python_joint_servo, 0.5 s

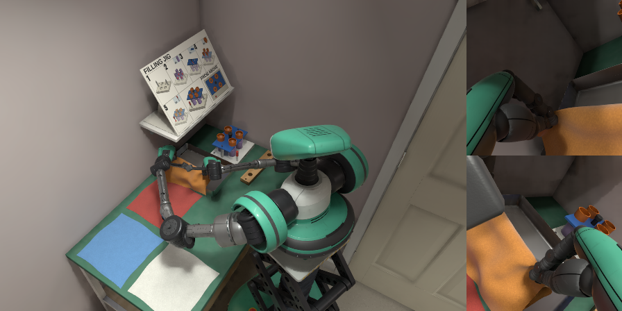R joints 64 -4 -72 85 2 -111 101, 519 96 108, 26 3 -97, 79 -58 19, 0, tips 15 47 124, 25 45 124, 6 57 127, -10 43 56, -22 42 51. L joints 62 41 -54 73 91 -31 -33, 693 162 109, 36 -30 -88, -68 56 -47, 0, tips 13 -47 124, 23 -45 124, 7 -58 126, -10 -43 56, -22 -42 51. Torso joints 241. Base. Camera -395 659 1273, 56 -44 -70, -61 -79 1
right.servo_j([1.113, -0.070, -1.250, 1.490, 0.041, -1.929, 1.764])
right.gripper.move(0.000)
right.move_thumb(0.015, 0.047, 0.124)
right.move_index(0.025, 0.045, 0.124)
right.move_middle(0.006, 0.057, 0.127)
right.move_ring(-0.010, 0.043, 0.056)
right.move_little(-0.022, 0.042, 0.051)
left.servo_j([1.073, 0.715, -0.937, 1.275, 1.591, -0.548, -0.569])
left.gripper.move(0.000)
left.move_thumb(0.013, -0.047, 0.124)
left.move_index(0.023, -0.045, 0.124)
left.move_middle(0.007, -0.058, 0.126)
left.move_ring(-0.010, -0.043, 0.056)
left.move_little(-0.022, -0.042, 0.051)
torso.move(0.241)
base.move(0.000, 0.000, 0.000)

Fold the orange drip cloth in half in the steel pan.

right.servo_j([1.126, -0.027, -1.267, 1.512, 0.076, -1.913, 1.779])
right.move_thumb(0.018, 0.076, 0.110)
right.move_index(0.019, 0.033, 0.118)
right.move_middle(0.005, 0.038, 0.117)
right.move_little(-0.021, 0.041, 0.051)
left.servo_j([1.080, 0.682, -0.952, 1.251, 1.567, -0.533, -0.555])
left.gripper.move(0.001)
left.move_thumb(0.019, -0.076, 0.109)
left.move_index(0.019, -0.033, 0.118)
left.move_middle(0.005, -0.042, 0.117)
left.move_little(-0.021, -0.042, 0.051)
